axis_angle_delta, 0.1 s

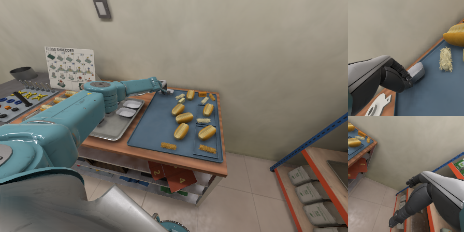R 482 -299 271, 0 0 -100, 100 0 0, 96, tips 15 -12 123, 21 106 124, 4 106 125. L 738 479 35, 32 12 -94, -88 -33 -34, 0, tips 15 -39 124, 21 -53 125, 4 -54 125. Base. Head 32 44. Camera 159 43 495, 61 38 -69, 52 -85 0

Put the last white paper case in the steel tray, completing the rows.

right position: 0.0 0.0 0.0
left position: -1.1 0.2 4.0; thumb: 0.0 -0.2 -0.1; index: 0.0 0.3 -0.1; middle: 0.0 0.1 -0.1
head: -0.2 0.1
